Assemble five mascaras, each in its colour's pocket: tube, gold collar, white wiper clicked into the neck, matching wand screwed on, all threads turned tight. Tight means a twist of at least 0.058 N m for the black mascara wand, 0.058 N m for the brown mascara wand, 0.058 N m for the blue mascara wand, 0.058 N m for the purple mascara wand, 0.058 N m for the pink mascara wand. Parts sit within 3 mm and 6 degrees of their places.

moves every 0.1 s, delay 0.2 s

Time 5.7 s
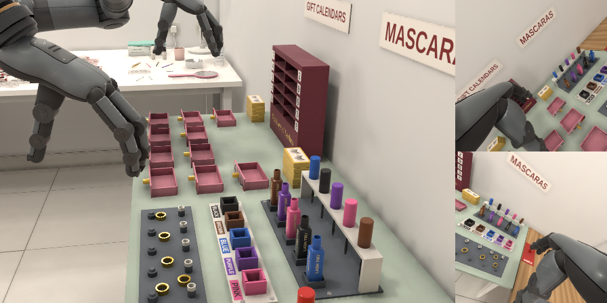C524 R462556369500600501600500494096t517487622i529606624m506607625r482607621e350488357 L482547486501600500400501505096t517513622i529394623m506393625r482393621e425537565

hold
R500498500 L500498500
R500492500e500492500 L500492500e500492500
R500485500e500484500 L500485500e500484500
R499478500e500479500 L499478500e500479500
R499474500e499479500 L499474500e501477499
R500474500e499479500 L500474500e501477499
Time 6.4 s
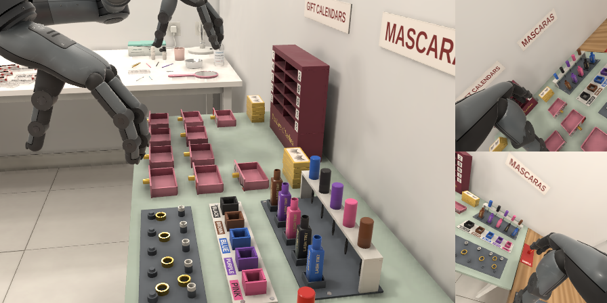C524 R462550369500600501600500494096t517487622i529606624m506607625r482607621e350482357 L482541486501600500400501505096t517513622i529394623m506393625r482393621e425531565

R500479500e500480500 L500479500e500480500
R500480500e500480500 L500480500e500480500
R500481500e500480500 L500481500e500480500
R500480500e500480500 L500480500e500480500
R500480500e500480500 L500479500e500480500
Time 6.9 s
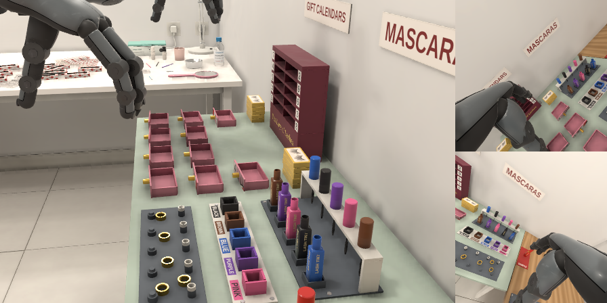C524 R462538369500600501600500494096t517487622i529606623m506607625r482607621e350471357 L482529486501600500400501505096t517513622i529394623m506393625r482393621e425520565

R500480500e500480500 L500480500e500480500
R500480500e500480500 L500481500e500480500
R500483500e501480500 L500483500e499482501
R500489500e501481500 L500488500e499485502
hold
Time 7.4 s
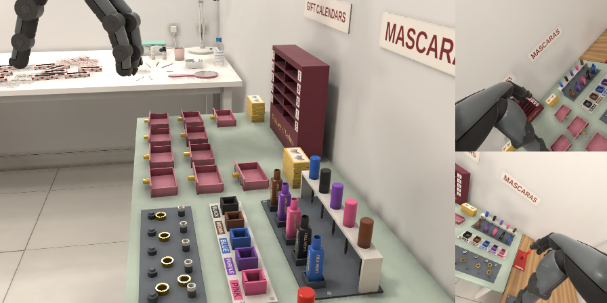C524 R463527369500600501600500494096t517487622i529606623m506607625r482607621e350460357 L482518486501600500400501505096t517513622i529394623m506393625r482393621e425509565

hold
R500500500
hold
hold
B502500502
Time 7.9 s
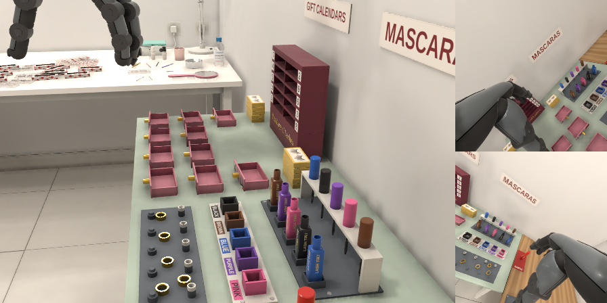C524 R463526369500600501600500494096t517487622i529606623m506607625r482607621e350458357 L482517486501600500400501505096t517513622i529394623m506393625r482393621e425507565

B512500514
B526501532
R506501502 L505502502 B537502549
B541502553
R506502504 B537502544
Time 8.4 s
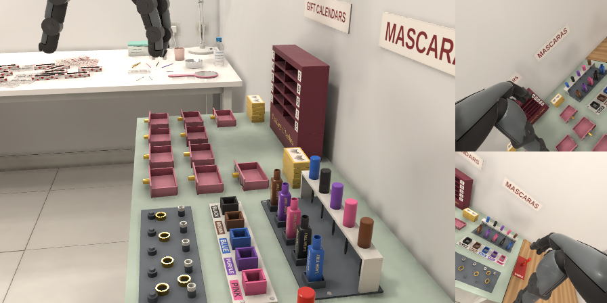C524 R478526379501600501600499503096t517487622i529606623m506607625r482607621e369458358 L488516497502600500400502497096t517513622i529394623m506393625r482393621e426507572

B524501527
L492496498
R488495494
L487494494
hold
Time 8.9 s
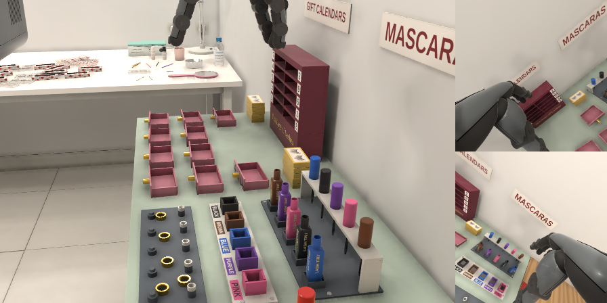C524 R499527392499600501599501512096t517487622i529606623m506607625r482607621e389457361 L498518511500600500401500488096t517513622i529394623m506393625r482393621e426507579

hold
hold
hold
hold
R494498498
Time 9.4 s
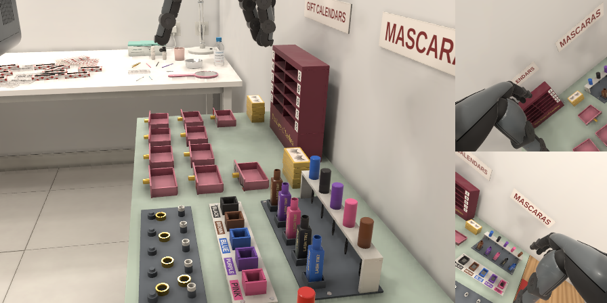C524 R499527392499600501599501512096t517487622i529606623m506607625r482607621e389458360 L498518510500600500401500488096t517513622i529394623m506393625r482393621e427507578

L497498499
hold
Rm500487500r500495501
R502500501m500461491r502473499
Ri500499500m500444469r505441478
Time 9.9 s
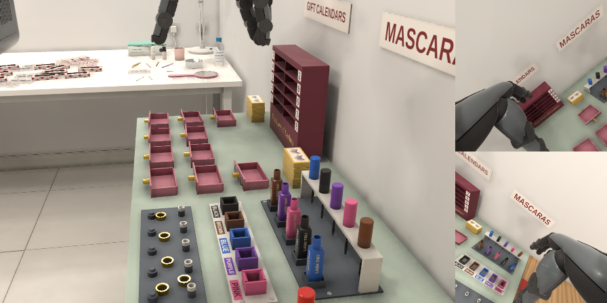C524 R497526392500600501599500512096t517487622i529606623m506604625r482606621e389458360 L496517510501600500401501488096t517513622i529394623m506393625r482393621e427507578

Rm500453455r504441453
Rm500476461r502465449
Rr500491467
Rm500499493r500499491
Rr500500497
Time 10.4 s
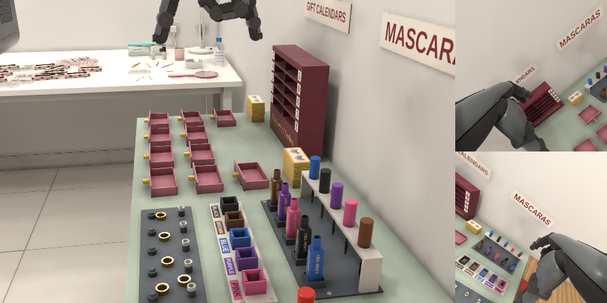C524 R497526392500600501599500512071t517487622i529605624m506544577r487540570e389458360 L496517510501600500401501488096t517513622i529394623m506393625r482393621e427507578

hold
R502500497
R507501493501502499500e504508493
R512503488503504498500e506515487
R518506484504505498500e510522482
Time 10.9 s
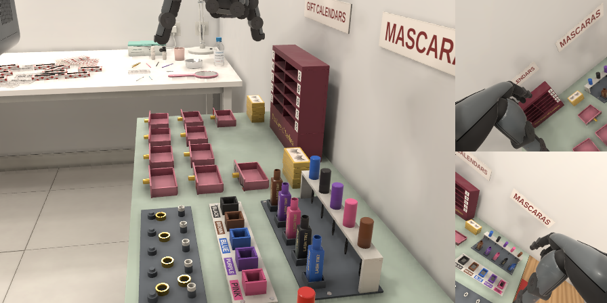C524 R499526390500600501599499510071t517487622i529605624m506544575r487540567e390459359 L496517510501600500401501488096t517513622i529394623m506393625r482393621e427507578

R523511480504506498500e515528480
R526518478503508499500e520533480
R528524479503508499500e523537481
R529532483503508500500
R530539489501508500500
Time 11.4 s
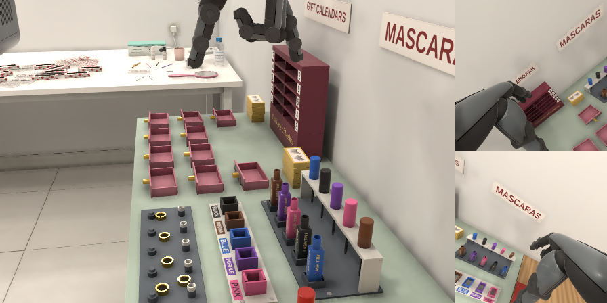C524 R511534380503600508600497498071t517487622i529605624m506544575r487540567e399475348 L496517510501600500401501488096t517513622i529394623m506393625r482393621e427507578

R530545494499508501500e533544493
R528547502498506501500e533541499
R526546510497505501500e533538504
R521544514497504501500e530535507
R518536517496502500500e527529510
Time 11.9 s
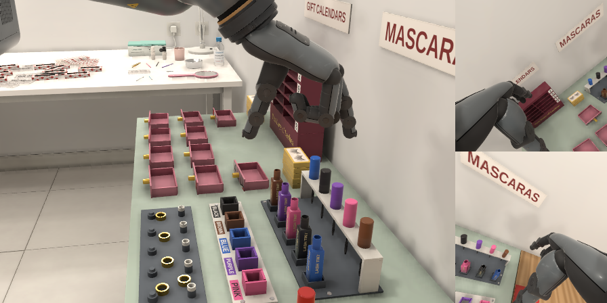C524 R526559379501600507599500485071t517487622i529605623m506544575r487540567e416498345 L496517510501600500401501488096t517513622i529394623m506393625r482393621e427507578

R514530517496501500500e522523510
R510522515496501500500e517517509 L499500500
R506514510
R502507506
R500501501
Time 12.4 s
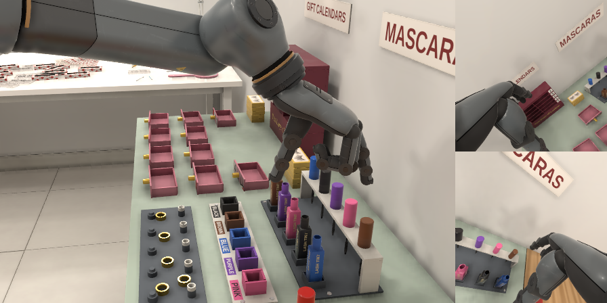C524 R533573387500600500599501483071t517487622i529605623m506544575r487540567e427510350 L496517510501600500401501488096t517513622i529394623m506393625r482393621e427507578

hold
hold
hold
R500502501t500505502i499489502
R500505501t500511502i498484502
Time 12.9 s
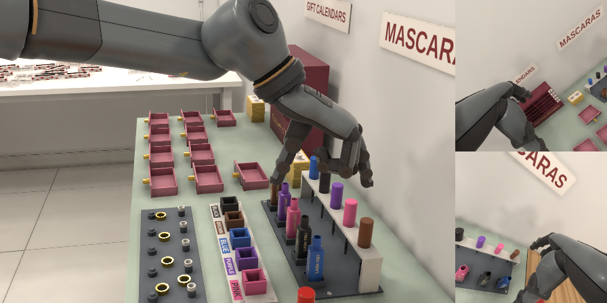C524 R533574387500600500599500483071t517487622i529605623m506544575r487540567e427510350 L496517510501600500401501488096t517513622i529394623m506393625r482393621e427507578

R500508500i499485501
R500508500t500510500i499489499
R501509501t500510500i499490500
R501509501500499500500t500510500i499488500
R500509501t500512500i499488500
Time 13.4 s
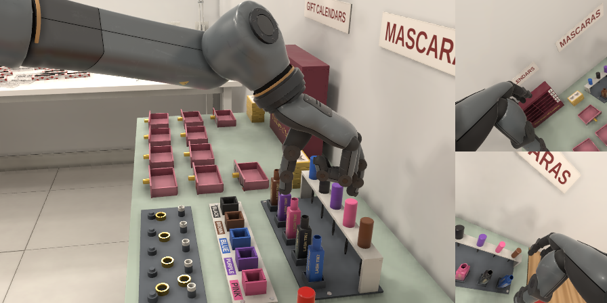C524 R533578387500600500599500483046t517502624i527584625m506544575r487540567e428512351 L496517510501600500401501488096t517513622i529394623m506393625r482393621e427507578

R500509501t500511500i499489500
R500509500t500509500i500495500
R500508500t500508500i500497500
R500508501t500508500
R500509501t500507499i499488498m500500498r500500498
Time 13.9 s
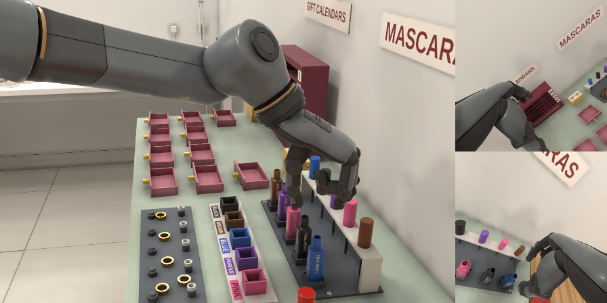C524 R534583387500600500599500484024t517517624i526571625m506544575r487540567e429515351 L496517510501600500401501488096t517513622i529394623m506393625r482393621e427507578

R500509500t500501500i500499500m500500499r500500499
R500509500t500504499i500498499
R500509500t499500500i501506501m500500501r500500501
R500509500
R500509500
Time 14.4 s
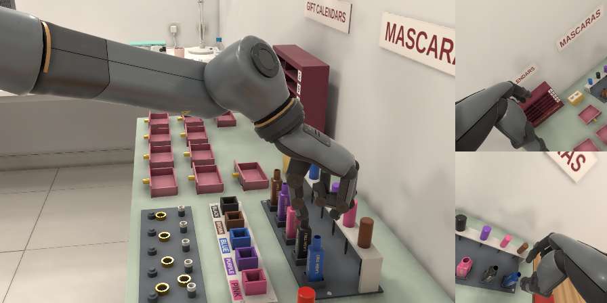C524 R534587388500600500599500484015t517524623i525567624m506544574r487540566e429517352 L496517510501600500401501488096t517513622i529394623m506393625r482393621e427507578

R500509501
R500508500
R500507500
R500506500
R500505500499499500500
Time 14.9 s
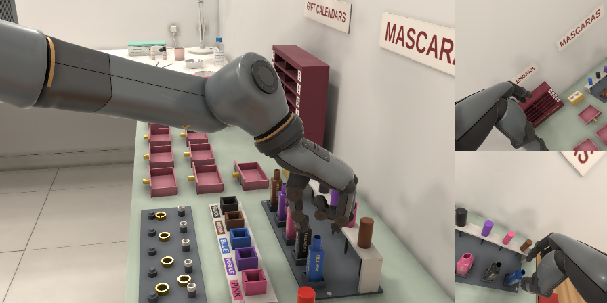C524 R534592388500600500599500484018t516523623i526570625m506544575r487540567e430520353 L496517510501600500401501488096t517513622i529394623m506393625r482393621e427507578

hold
R500500500500500500500
hold
hold
R499509500
R499519500
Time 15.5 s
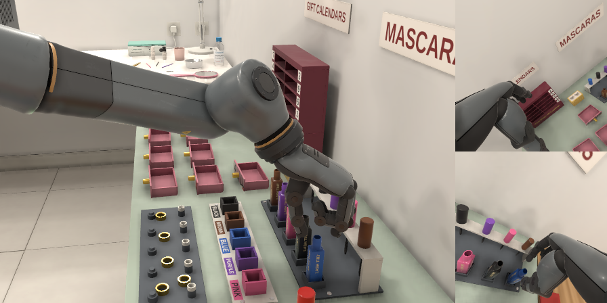C524 R534593388500600500599500484018t516523623i526570625m506544575r487540567e430521353 L496517510501600500401501488096t517513622i529394623m506393625r482393621e427507578

R499521500
R500515501
R500509500
Re502498501
hold
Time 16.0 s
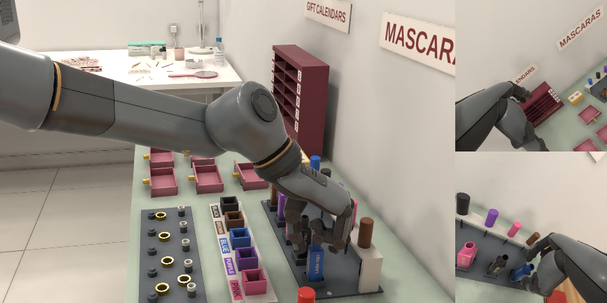C524 R533602388499600500599501484018t516523623i526570625m506544575r487540567e430525354 L496517510501600500401501488096t517513622i529394623m506393625r482393621e427507578

hold
Rt501503500i500496500
Rt500505500i499494500
hold
Rt500504500i499494500
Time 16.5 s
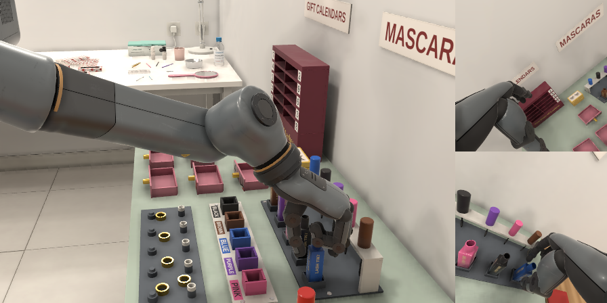C524 R534602388500600500599500484015t517524623i525568625m506544575r487540567e431524354 L496517510501600500401501488096t517513622i529394623m506393625r482393621e427507578

Rt500503500i499494500
Rt500503500i499494499
Rt500504500
Rt501503499i500496498r500500499
Rt501507498i499493498m500500497r500500498
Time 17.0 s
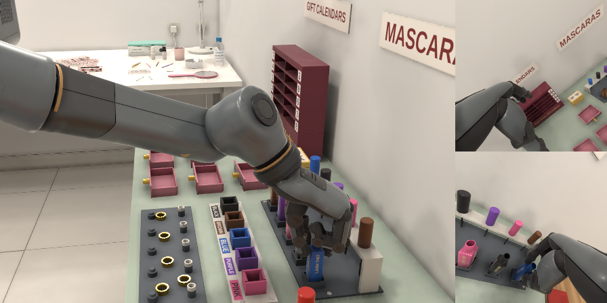C524 R534602388500600500599500484007t516528624i525560625m506544575r487540567e431524354 L496517510501600500401501488096t517513622i529394623m506393625r482393621e427507578

Rt501510497i499489496r500500497
Rm500500497r500500497
R500497500t502510498m500500497r500500497
R500493500i499490497m500500497r500500497
R500488500m500500497r500500497
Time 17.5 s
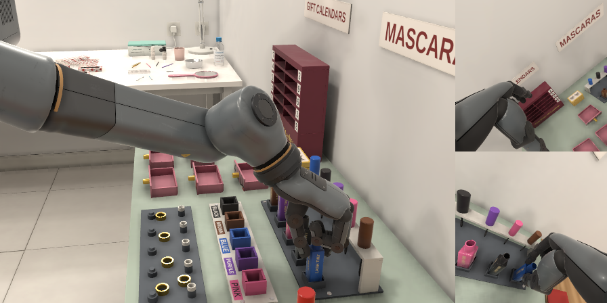C524 R534602388500600500599500484005t515530623i525559625m506544572r487540564e431524354 L496517510501600500401501488096t517513622i529394623m506393625r482393621e427507578

R498486502
R493486507m500500497r500500497
R485487513
R476491520
R470494526m500500497r500501498
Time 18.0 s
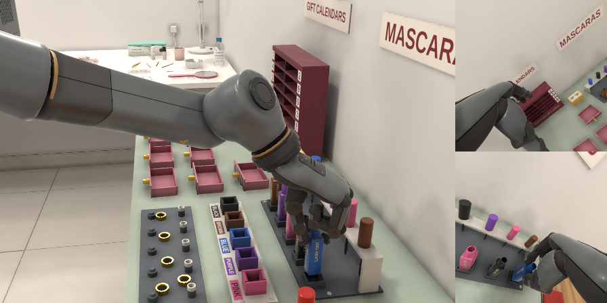C524 R532595390500600500599500484005t516530623i525559625m506544567r487540559e429520352 L496517510501600500401501488096t517513622i529394623m506393625r482393621e427507578

R468497529
R468498530
R469501528t503510497m500501499r500502499
R472502525
R478504520
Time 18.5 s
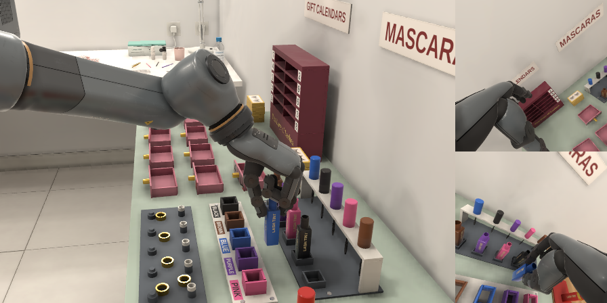C524 R516593404500600500599500484005t516530623i525559625m506544564r487541557e424520350 L496517510501600500401501488096t517513622i529394623m506393625r482393621e427507578

R484505514e500501500
R491503507
hold
hold
hold
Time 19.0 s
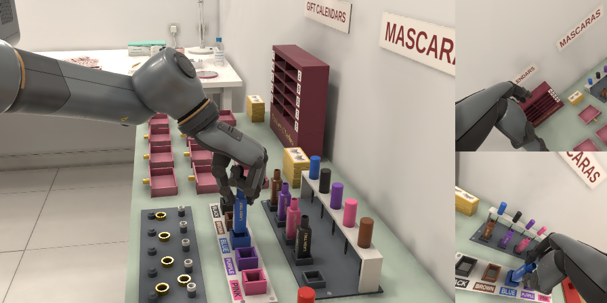C524 R507594412500600500599500484006t516530623i525559625m506545563r486543556e424521350 L496517510501600500401501488096t517513622i529394623m506393625r482393621e427507578

R501501500
R502502500500501499500
R502506500
R500510500
R500512501
R500512500500500499500
